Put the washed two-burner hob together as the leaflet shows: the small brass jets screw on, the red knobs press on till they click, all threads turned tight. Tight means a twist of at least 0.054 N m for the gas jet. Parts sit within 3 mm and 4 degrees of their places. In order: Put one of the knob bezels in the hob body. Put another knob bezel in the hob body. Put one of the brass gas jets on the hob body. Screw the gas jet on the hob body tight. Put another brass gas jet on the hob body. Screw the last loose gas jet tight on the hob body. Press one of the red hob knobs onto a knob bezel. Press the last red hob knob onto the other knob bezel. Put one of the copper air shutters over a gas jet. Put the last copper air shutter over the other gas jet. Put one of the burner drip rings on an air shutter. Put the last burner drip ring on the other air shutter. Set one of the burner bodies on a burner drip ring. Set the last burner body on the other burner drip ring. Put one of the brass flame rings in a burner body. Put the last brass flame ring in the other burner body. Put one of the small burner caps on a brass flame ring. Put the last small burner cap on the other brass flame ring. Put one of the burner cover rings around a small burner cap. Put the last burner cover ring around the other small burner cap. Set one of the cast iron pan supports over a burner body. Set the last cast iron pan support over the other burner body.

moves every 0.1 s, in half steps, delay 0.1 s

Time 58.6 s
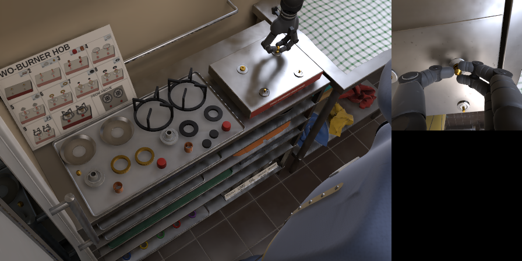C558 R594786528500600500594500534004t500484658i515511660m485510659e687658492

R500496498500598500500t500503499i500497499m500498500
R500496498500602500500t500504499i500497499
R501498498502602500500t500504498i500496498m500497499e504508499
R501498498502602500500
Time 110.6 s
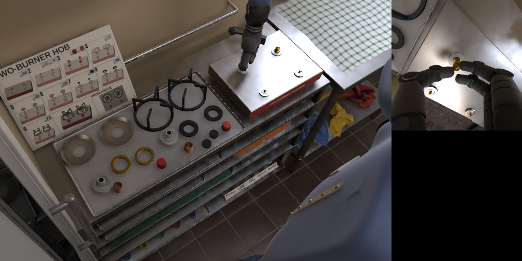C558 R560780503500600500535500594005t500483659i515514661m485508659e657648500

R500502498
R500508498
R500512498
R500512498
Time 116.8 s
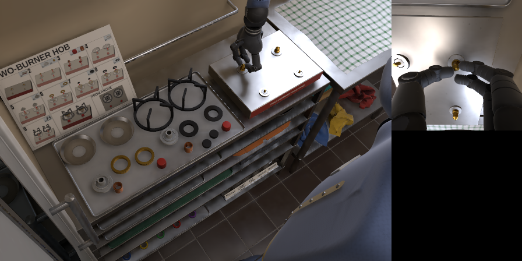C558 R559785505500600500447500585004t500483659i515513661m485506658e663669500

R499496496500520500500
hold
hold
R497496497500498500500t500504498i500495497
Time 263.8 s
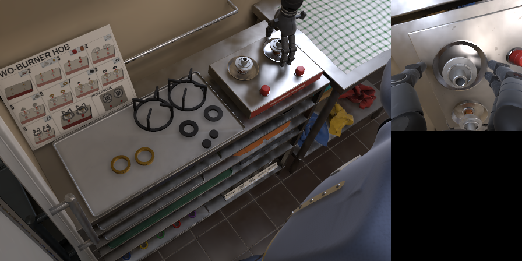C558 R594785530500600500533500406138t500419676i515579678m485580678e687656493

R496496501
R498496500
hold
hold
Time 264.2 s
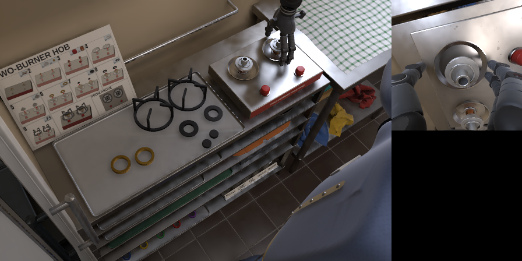C558 R593785531500600500533500406138t500419676i515580678m485580678e686656493

R501496496
R502494491
R503494487
R503494485
hold
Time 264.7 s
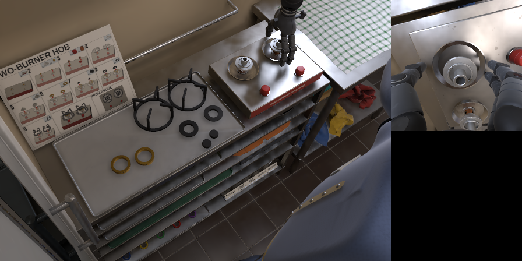C558 R594784530500600500533500406138t500419676i515580678m485580678e687656493

R503496495
hold
hold
R499486496
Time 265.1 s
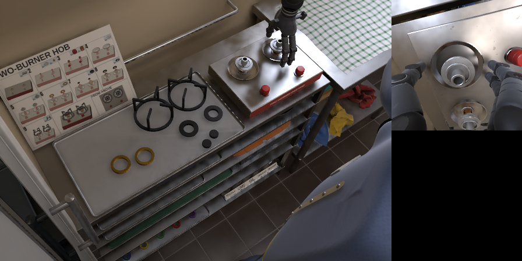C558 R594784529500600500533500406138t500419676i515580678m485580678e687656492

R499472496
R494454493
R486444485t500504500i500495500m500495500
R458452461500502500500t500512500i500487500m500488500e477482508
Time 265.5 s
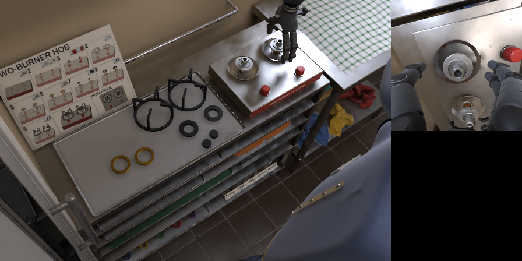C558 R593778529499600500533500406138t500419676i515580678m485580678e689655492

R430470439500504500500i500487500m500488500e453480517
R414484426500510498500t500509500i500487500m500488500e436484524
R412488422500514498500t500505500i500487500m500488500e427490524
R416492423500516500500t500504500i500487500m500488500e433494520
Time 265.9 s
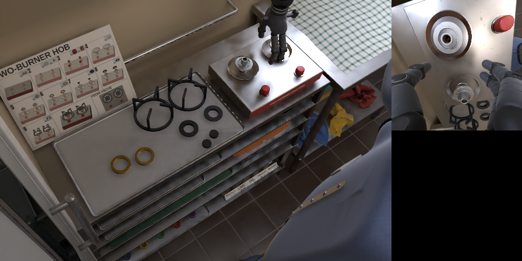C558 R581772519500600500529500404114t500430676i515566678m485567678e680651495

R416490423498514500500t500506500i500487500m500488500e428492519
R416490423498514500500t500508500i500494500m500495500e420490519
R414492424498516500500t500509500i500495500m500495500e418494518
R414492424500516502500t500510500m500495500e415496514
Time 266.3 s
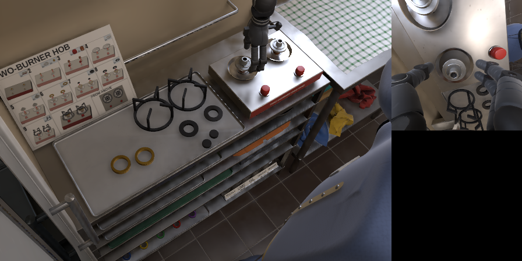C558 R561771501501600500517500401092t500438677i515552678m485554678e664649499

R414494424500516502500t500509500e414498512
R414496424498516500500t500501500i500496500e412500511
R416496425498516500500t500502500i500499500e409502507
R414496426498514500500t500504500i500497500m500497500e406502504
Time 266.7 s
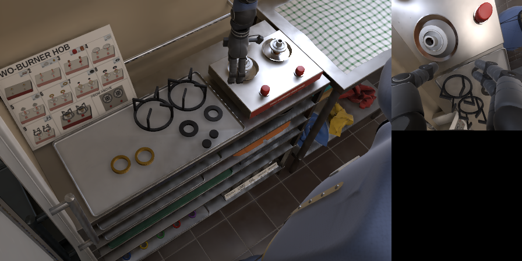C558 R543771486500600500505500400081t500446677i515549678m485550678e645647502

R416496423500514502500t500510500i500494500m500493500e405504500
R416496423500516502500t500501500i500500501m500499500e404506496
R416498423498516500500t500499500i500503500m500502500e402506493
R414500426498514500500i500504500e401508489
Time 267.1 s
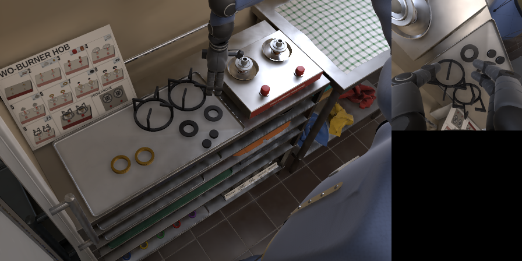C558 R525771471500600501494501400072t500451677i515546678m485546678e623647502

R414500424500514502500e400510485
R416500425500516502500e401512481
R416500425500516502500e402506476
R416502423498516500500e393484466
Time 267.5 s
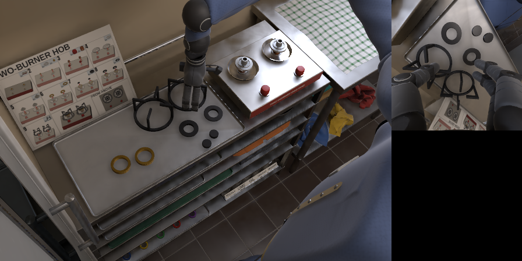C558 R509771458500600500484500401077t500449677i515549678m485549678e601648498

R416504423498516500500e394484462
R414502426500516502500e400496460
R416508425500514502500e406516461
R417508427500514502500e407522456
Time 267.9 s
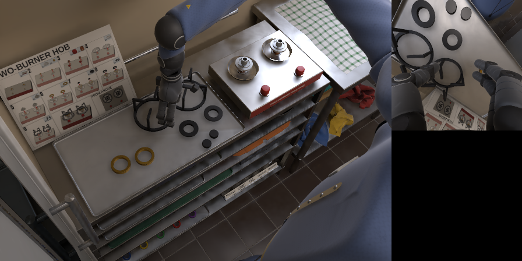C558 R489773440500600500471500404077t500449677i515549678m485549678e578645490

R416508425500516500500e409524454
R416512425500516500500e410526450
R416514423500516502500e411528445
R416518425500514502500e420530447
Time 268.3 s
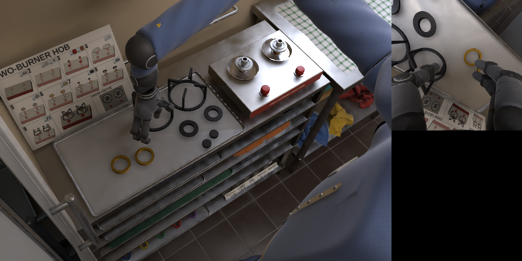C558 R474775427501600500461500408077t500449677i515549678m485549678e558649480

R419522427500514502500e421536443
R422530430500516502500e424536440
R429538435500516502500
R447544451500516502500
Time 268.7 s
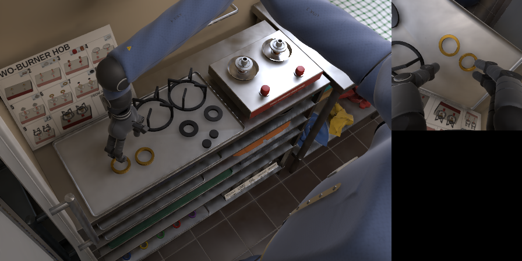C558 R454781411501600500450500413077t500449677i515549678m485549678e540655467

R465544467500514502500
R486538485500510502500
R497524495500506502500
R500510500500504502500
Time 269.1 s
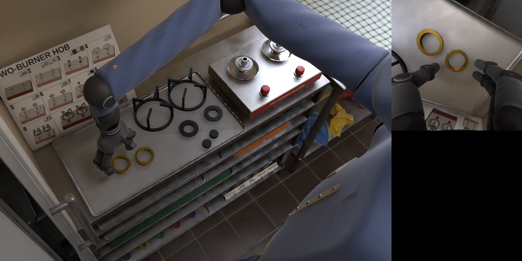C558 R448790405501600500442500418077t500449677i515549678m485549678e532664459

hold
hold
R501498496
hold
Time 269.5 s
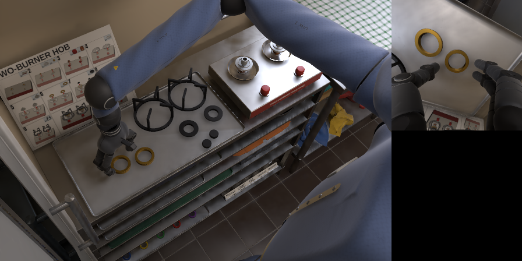C558 R448791405500600500441500419077t500449677i515549678m485549678e532665460

hold
hold
R501500498
hold
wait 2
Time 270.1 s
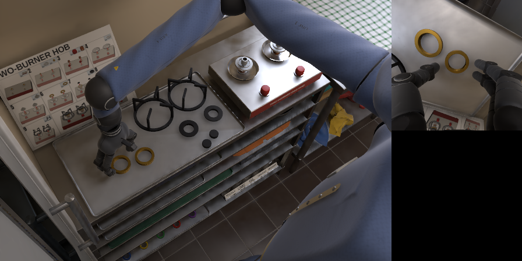C558 R448791405500600500441500419077t500449677i515549678m485549678e532665460

R501510498
R501522498
R501528498
R501526496
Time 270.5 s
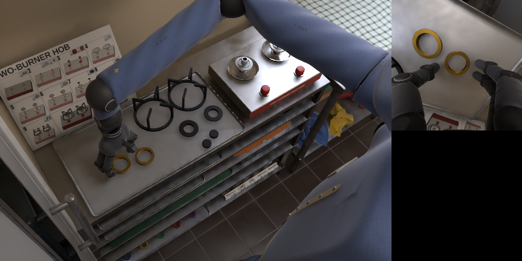C558 R448794405500600500441500419077t500449677i515549678m485549678e532667460

R501522496
R501518496
R500510498
R500506498
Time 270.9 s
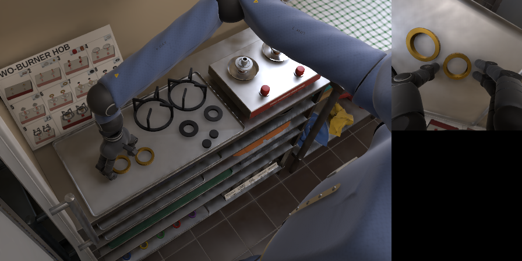C558 R448799405500600500442500419077t500449677i515549678m485549678e532670459

hold
R501500496
Rt500504500i500496500m500496500
Rt500505500i500495500m500495500
Rt500505500
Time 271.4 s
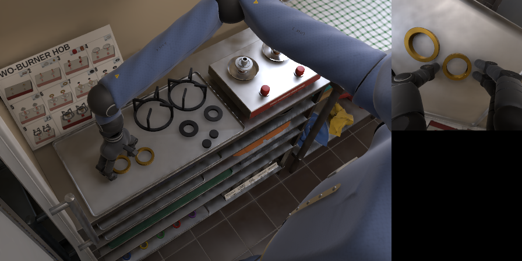C558 R448800405500600500441500419075t500451677i515548678m485548678e532671459

Rt500505500i500495500m500495500
Rt500505500i500495500m500495500
Rt500505500i500495500m500495500
Rt500499500i500495500m500495500
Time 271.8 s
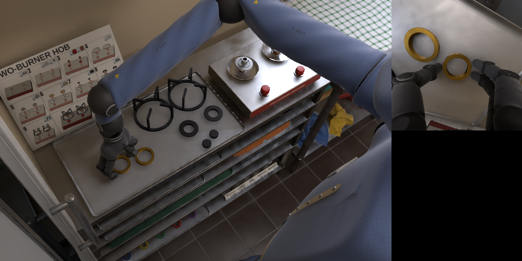C558 R448800405500600500441500419064t500456677i515543678m485543678e532671459

Rt500499500i500495500m500500501
Rt500503499i500499500m500499500
Rt500507499i500498500m500498500
Rt500511498i500497499m500495499
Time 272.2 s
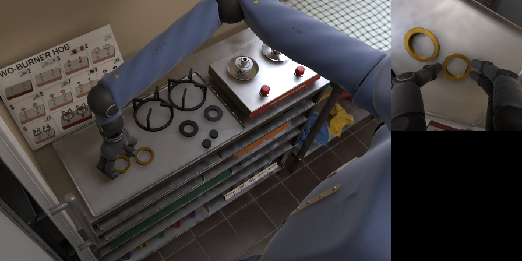C558 R448800405500600500441500419063t500455677i515540678m485541678e532671459

Ri500496499m500494499
Ri500494499m500493499
R500494498t500508499e495496495
R500488498e495490495
R500478498
